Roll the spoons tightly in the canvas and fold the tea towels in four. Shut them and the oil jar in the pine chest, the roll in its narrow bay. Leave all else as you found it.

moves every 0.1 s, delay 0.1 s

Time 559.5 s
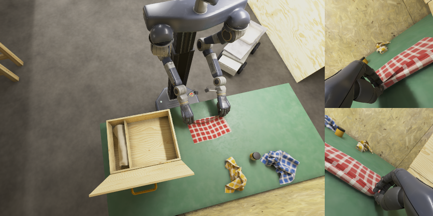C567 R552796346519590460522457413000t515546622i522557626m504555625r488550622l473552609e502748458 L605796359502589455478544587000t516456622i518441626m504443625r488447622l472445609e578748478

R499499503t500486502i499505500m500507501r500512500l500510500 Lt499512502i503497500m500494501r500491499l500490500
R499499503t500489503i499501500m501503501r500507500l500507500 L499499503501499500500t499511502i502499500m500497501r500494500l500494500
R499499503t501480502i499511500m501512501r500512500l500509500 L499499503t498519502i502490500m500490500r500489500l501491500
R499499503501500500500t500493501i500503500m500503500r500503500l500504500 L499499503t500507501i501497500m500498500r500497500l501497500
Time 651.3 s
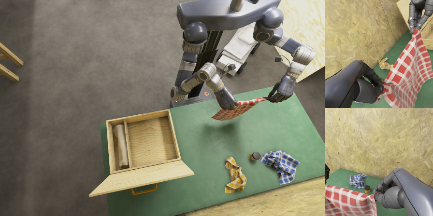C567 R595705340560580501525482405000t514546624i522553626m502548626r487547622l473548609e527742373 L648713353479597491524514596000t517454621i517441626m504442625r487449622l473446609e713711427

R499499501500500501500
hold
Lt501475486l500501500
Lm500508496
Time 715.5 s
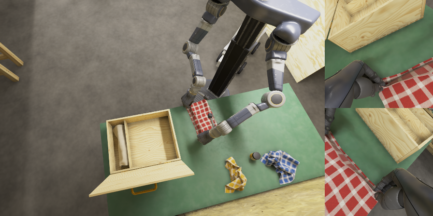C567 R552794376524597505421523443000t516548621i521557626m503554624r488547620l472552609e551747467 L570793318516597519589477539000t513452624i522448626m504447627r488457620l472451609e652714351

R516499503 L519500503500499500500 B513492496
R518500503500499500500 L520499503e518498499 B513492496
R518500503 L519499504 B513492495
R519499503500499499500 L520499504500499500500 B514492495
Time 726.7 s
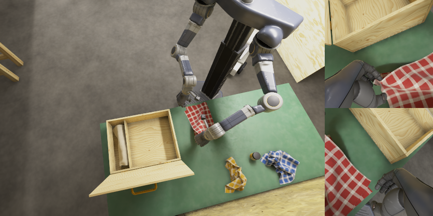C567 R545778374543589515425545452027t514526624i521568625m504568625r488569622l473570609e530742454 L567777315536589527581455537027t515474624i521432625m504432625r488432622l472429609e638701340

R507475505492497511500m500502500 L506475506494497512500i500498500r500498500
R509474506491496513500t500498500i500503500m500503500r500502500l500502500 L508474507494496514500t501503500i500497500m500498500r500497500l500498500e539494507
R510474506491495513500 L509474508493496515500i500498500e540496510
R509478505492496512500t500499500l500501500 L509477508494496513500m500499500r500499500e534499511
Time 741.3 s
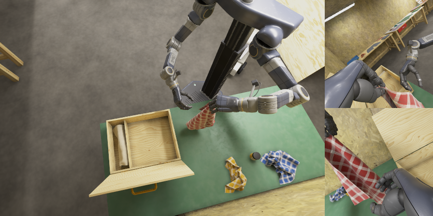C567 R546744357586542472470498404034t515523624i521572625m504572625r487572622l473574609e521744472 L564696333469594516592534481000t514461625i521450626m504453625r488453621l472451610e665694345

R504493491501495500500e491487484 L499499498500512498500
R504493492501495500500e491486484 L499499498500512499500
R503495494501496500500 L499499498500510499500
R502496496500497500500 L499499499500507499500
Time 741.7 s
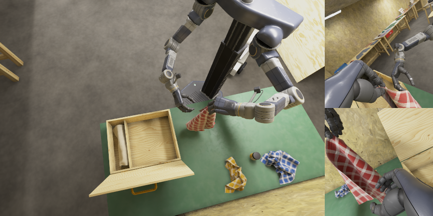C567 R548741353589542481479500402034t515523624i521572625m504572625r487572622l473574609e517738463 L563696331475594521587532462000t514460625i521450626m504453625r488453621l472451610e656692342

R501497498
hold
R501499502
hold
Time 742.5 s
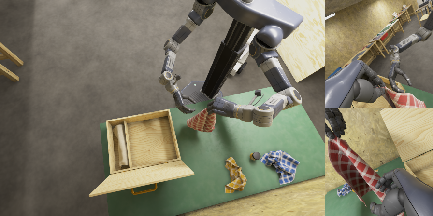C567 R548740351589542483481500402034t515523624i521572625m504572625r487572622l473574609e517737462 L563696331477595523586531459000t514460625i521450626m504453625r488453621l472451610e654691341

hold
hold
hold
hold
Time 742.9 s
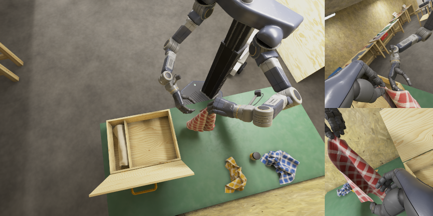C567 R548740351589542483481500402034t515523624i521572625m504572625r487572622l473574609e517737462 L563696331477595523586531459000t514460625i521450626m504453625r488453621l472451610e654691341

hold
hold
hold
hold
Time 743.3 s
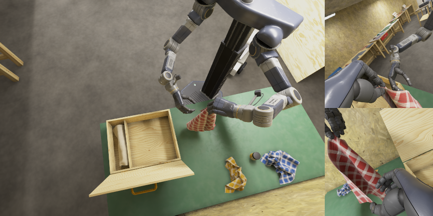C567 R548740351589542483481500402034t515523624i521572625m504572625r487572622l473574609e517737462 L563696331477595523586531459000t514460625i521450626m504453625r488453621l472451610e654691341

hold
hold
hold
hold
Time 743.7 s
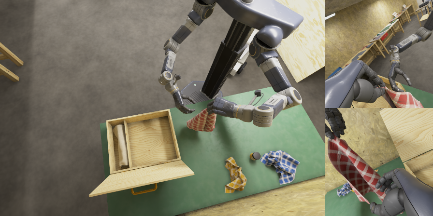C567 R548740351589542483481500402034t515523624i521572625m504572625r487572622l473574609e517737462 L563696331477595523586531459000t514460625i521450626m504453625r488453621l472451610e654691341

hold
hold
hold
hold
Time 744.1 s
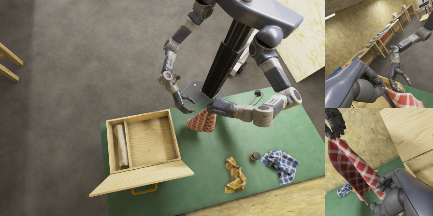C567 R548740351589542483481500402034t515523624i521572625m504572625r487572622l473574609e517737462 L563696331477595523586531459000t514460625i521450626m504453625r488453621l472451610e654691341

hold
hold
hold
hold
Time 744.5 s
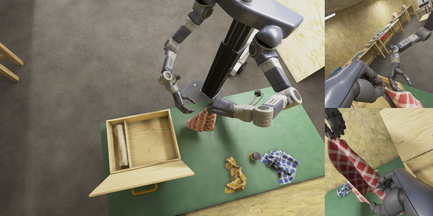C567 R548740351589542483481500402034t515523624i521572625m504572625r487572622l473574609e517737462 L563696331477595523586531459000t514460625i521450626m504453625r488453621l472451610e654691341

hold
hold
hold
hold
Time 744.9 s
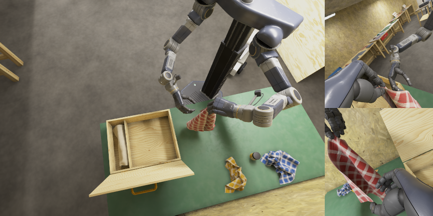C567 R548740351589542483481500402034t515523624i521572625m504572625r487572622l473574609e517737462 L563696331477595523586531459000t514460625i521450626m504453625r488453621l472451610e654691341

hold
hold
hold
hold
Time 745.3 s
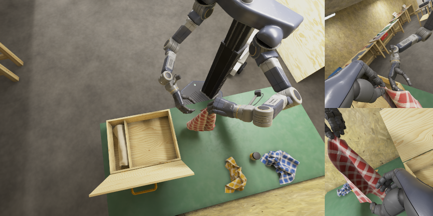C567 R548740351589542483481500402034t515523624i521572625m504572625r487572622l473574609e517737462 L563696331477595523586531459000t514460625i521450626m504453625r488453621l472451610e654691341

hold
hold
hold
hold
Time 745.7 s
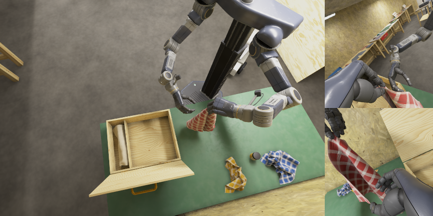C567 R548740351589542483481500402034t515523624i521572625m504572625r487572622l473574609e517737462 L563696331477595523586531459000t514460625i521450626m504453625r488453621l472451610e654691341

hold
hold
hold
hold
R508503502500501500500
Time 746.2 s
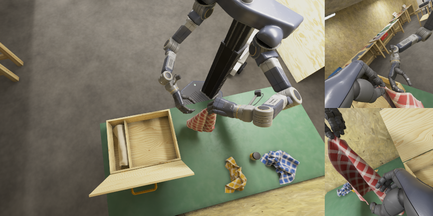C567 R548740351589542483481500402034t515523624i521572625m504572625r487572622l473574609e517737462 L563696331477595523586531459000t514460625i521450626m504453625r488453621l472451610e654691341

R516507502i500501500
R520509502500502500500i500499500m500499500
R520509501500502500500i499501500m500499500r500499500l500499500
R519509502500502500500t500505499i499498500
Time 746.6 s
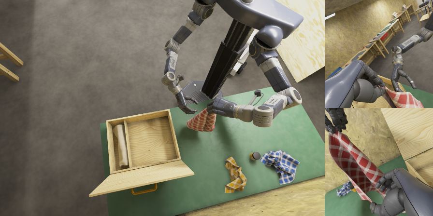C567 R553743351589542481479500402034t515523624i522572625m504572625r487572622l473574609e519739463 L563696331477595523586531459000t514460625i521450626m504453625r488453621l472451610e654691341

R518509502500502500500t500501500m500499500
R516507500500503500500t500506499i500497500m500498499
R513506498500503500500t500499501m500498500r500499500l500499500
R512505497500503500500t500505500i500498500m500498500
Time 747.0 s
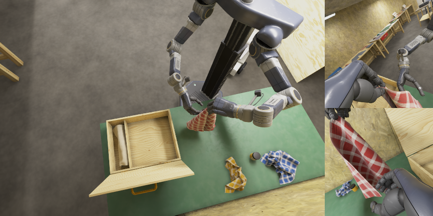C567 R561747351588542478476500403029t515525624i521570625m504570625r488571622l473573609e523743465 L563696331477595523586531459000t514460625i521450626m504453625r488453621l472451610e654691341

R512505497500503500500t500499501r500498500l500498500
R511504498500503500500t500505499i500498500m500499500r500496500l500496500
R510504498500503500500t500498500i500500501r500499500l500499500
R507502500t500498500
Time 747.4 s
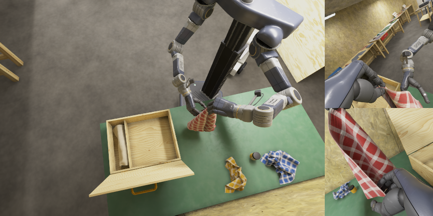C567 R566750349587542474471501404024t515528624i521568625m504568625r488568622l473570609e526744464 L563696331477595523586531459000t514460625i521450626m504453625r488453621l472451610e654691341

R503500501i500501500
hold
hold
hold
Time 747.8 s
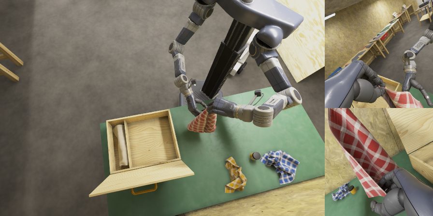C567 R568750348587542473470501405027t515526624i521568625m504568625r488569622l473571609e526745464 L563696331477595523586531459000t514460625i521450626m504453625r488453621l472451610e654691341

hold
hold
hold
hold
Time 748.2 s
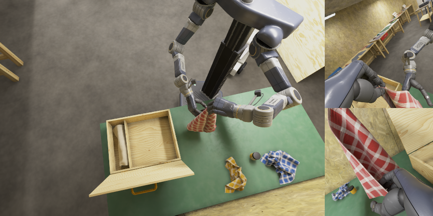C567 R568750348587542473470501405027t515526624i521569625m504568625r488569622l473571609e526744464 L563696331477595523586531459000t514460625i521450626m504453625r488453621l472451610e654691341

hold
hold
hold
hold
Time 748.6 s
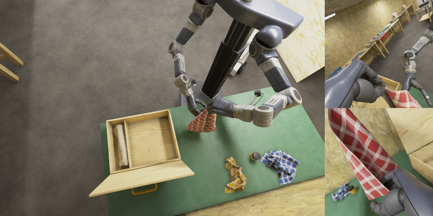C567 R568750348587542473470501405027t515526624i521569625m504568625r488569622l473571609e526744464 L563696331477595523586531459000t514460625i521450626m504453625r488453621l472451610e654691341

hold
hold
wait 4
R498497502i500499500
R495495503i501500500r500498500l500498500
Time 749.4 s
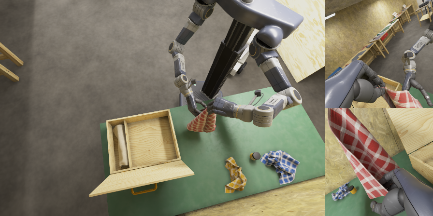C567 R568750348587542473470501405027t515526624i521569625m504568625r488569622l473571609e526744464 L563696331477595523586531459000t514460625i521450626m504453625r488453621l472451610e654691341

R493494503t500505499i500498500m500499500r500495500l500495500
R493494503t500501500r500499500l500499500e494496500
R494495502t500506499i500497500m500499500r500496500l500496500
R494495502t500498500i501500500r500501500l500501500
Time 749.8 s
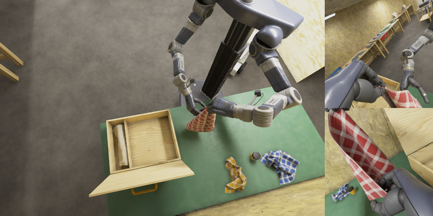C567 R565748349587542473470501405024t515528624i521567625m504567625r488565622l473567609e524744465 L563696331477595523586531459000t514460625i521450626m504453625r488453621l472451610e654691341

Rt500506499i500497499m500498500r500496500l500496500
R499498502t500498501i500501500m500499500r500502500l500502500
Rt500498501r500502500l500502500
Ri500501501m500501500
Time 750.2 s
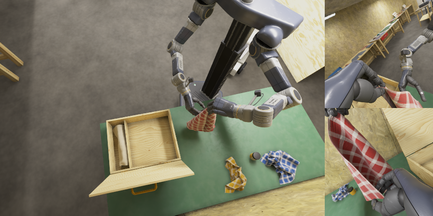C567 R564747349587542473470501405019t515531624i521565625m504566625r487564622l472566609e523743465 L563696331477595523586531459000t514460625i521450626m504453625r488453621l472451610e654691341

hold
hold
hold
hold
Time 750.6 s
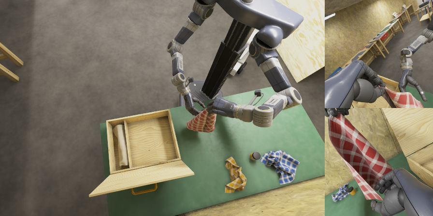C567 R564747349587542473470501405024t515528625i521566626m504567625r487567622l473568609e523743465 L563696331477595523586531459000t514460625i521450626m504453625r488453621l472451610e654691341

hold
hold
hold
hold
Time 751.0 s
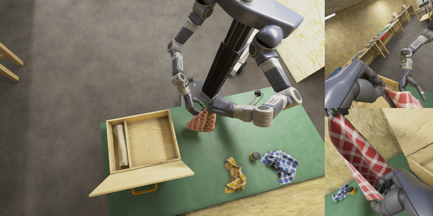C567 R564747349587542473470501405024t515527625i521566626m504567625r487567622l473569609e523743465 L563696331477595523586531459000t514460625i521450626m504453625r488453621l472451610e654691341

hold
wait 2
R501500501t500504500i500496500m500496500r500496500l500496500
R502501501t500505499i500497499m500499500r500494500l500494500
R503500501t501512497i500494498m500498499r500494500l500494500
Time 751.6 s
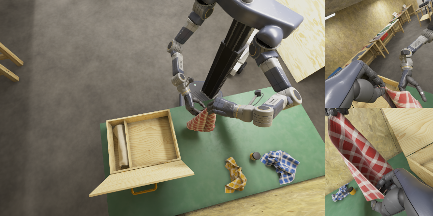C567 R564748349587542473470501405020t515529625i521564626m504565625r487565622l472567609e524743465 L563696331477595523586531459000t514460625i521450626m504453625r488453621l472451610e654691341

Rt500505500i500495500m500495500r500495500l500496500
Rt500501501i500497501m500496501
Rt499499502i500498501m500496501r500499500
Rt500503499i500498499m500499499r500496500l500495500
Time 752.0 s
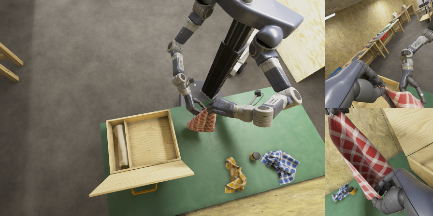C567 R564748349587542473470501405010t515535624i521559626m504561626r487559622l472561609e524743465 L563696331477595523586531459000t514460625i521450626m504453625r488453621l472451610e654691341

Rt501511497i500493498m500497499r500495500l500494500
Rt500505500i500495500m500495500r500494500
Rt500501501i500497501m500496501r500494500l500494500
Rt499501501i500496500m500496500r500494500l500495500
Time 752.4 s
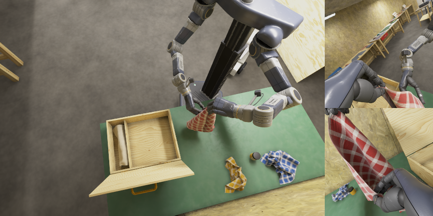C567 R564748349587542473470501405001t515540624i521555625m504557625r487553622l472556609e524743465 L563696331477595523586531459000t514460625i521450626m504453625r488453621l472451610e654691341

Rt500504501i500494500m500495500r500494500l500494500
Rt500505500i500494499m500494500
Rt500507500i500493499m500494500
Rt500506499m500494499
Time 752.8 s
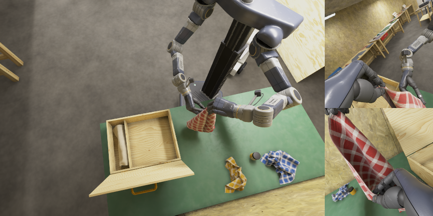C567 R564748349587542473470501405000t515539626i522553626m504551626r487547622l472549609e524743465 L563696331477595523586531459000t514460625i521450626m504453625r488453621l472451610e654691341

Rt501512496i499493497m500497498
Rt502524492i498487495m501493497
Rt503531488i497484493m501492496
hold
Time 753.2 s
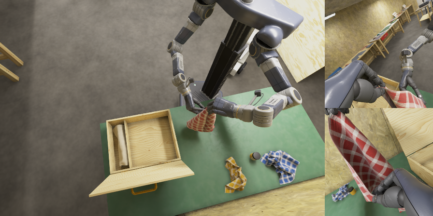C567 R564748349587542473470501405000t515539626i523550626m504550626r487547622l472549609e524743465 L563696331477595523586531459000t514460625i521450626m504453625r488453621l472451610e654691341

hold
Ri494487494
Ri494488495
hold
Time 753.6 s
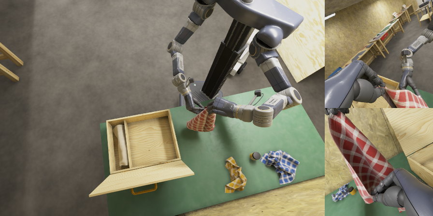C567 R564748349587542473470501405000t515541626i526547625m503549626r487547622l472549609e524743465 L563696331477595523586531459000t514460625i521450626m504453625r488453621l472451610e654691341

Ri493489495
hold
hold
Ri499486494
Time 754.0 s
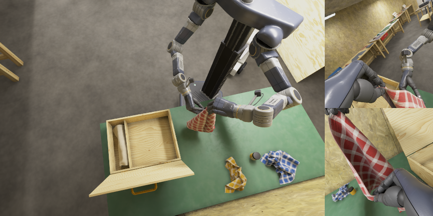C567 R564748349587542473470501405000t512542625i520550625m503549626r487547622l472549609e524743465 L563696331477595523586531459000t514460625i521450626m504453625r488453621l472451610e654691341

Rt506528489 B499500500
B492504501
B478512502
B466519503
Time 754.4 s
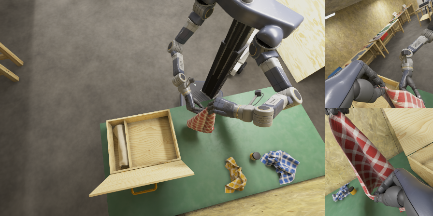C567 R567748349587541473470501404000t511542625i518550625m503549626r487547622l472549609e528743466 L566697332477595523586530459000t514460625i521450626m504453625r488453621l472451610e659691343

B461521504
B466518504
B478512503
hold
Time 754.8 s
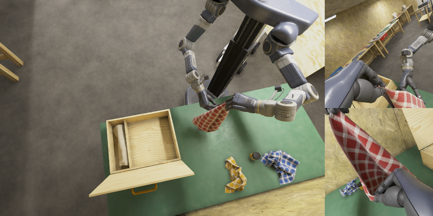C567 R588747354587543474471500404000t511542625i518550625m503549626r487547622l472549609e542743469 L588695336475594522586532460000t514460625i521450626m504453625r488453621l472451610e674691347

hold
hold
R499501501500500500500
hold
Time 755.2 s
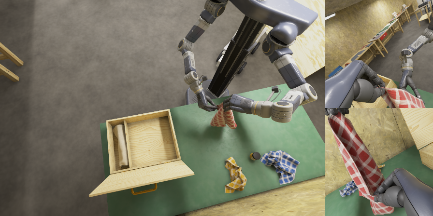C567 R583748353587541474471501404000t511542625i518550625m503549626r487547622l472549609e544743469 L582697335477595522586530460000t514460625i521450626m504453625r488453621l472451610e675691347

hold
hold
hold
hold
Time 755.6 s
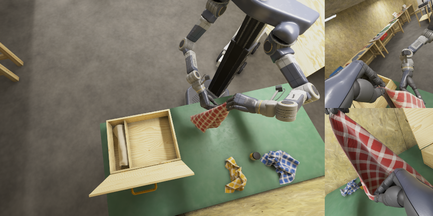C567 R587748353587542474471500404000t511542625i518550625m503549626r487547622l472549609e544743469 L586696336476595522586531460000t514460625i521450626m504453625r488453621l472451610e676691347

hold
R501499502
hold
R500497503500501501500 L501499501500499500500
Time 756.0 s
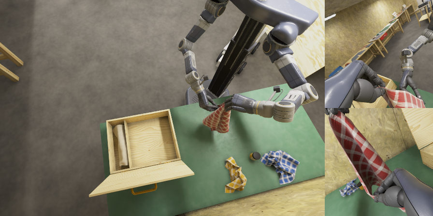C567 R586748353587542474471500404000t511542625i518550625m503549626r487547622l472549609e544743469 L585696336476595522586531460000t514460625i521450626m504453625r488453621l472451610e676691347

R493495505501502503500 L495500499500497500500
R484491508502504506500 L489502496500494499500
R478487510502506509500 L484503493499491498500
R475484512503507511500 L482504492499489497500
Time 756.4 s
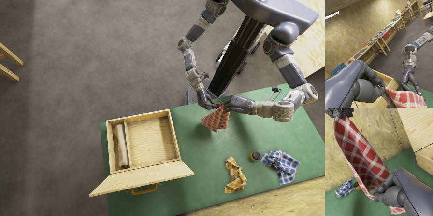C567 R581745355583548471467500406000t511542625i518550625m503549626r487547622l472549609e542743470 L582697334476595521589530466000t514460625i521450626m504453625r488453621l472451610e675691347

R475483513503507512500 L481503492499488498500
R475484513503506512500 L482503492499488498500e494492498
R475484512503506511500 L482503492499488498500
R475484512503507511500 L482503491499488498500
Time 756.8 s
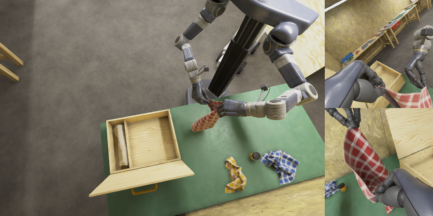C567 R568739360568564465456497410000t511542625i518550625m503549626r487547622l472549609e535739474 L573699328477596515595526484000t514460625i521450626m504453625r488453621l472451610e672688346

R476484511503507511500e485486502 L481504491499488498500
R477483511504507512500 L482504492499489498500
R477482510505507512500 L483504493500489498500
R480482509506507511500 L484503494500489497500
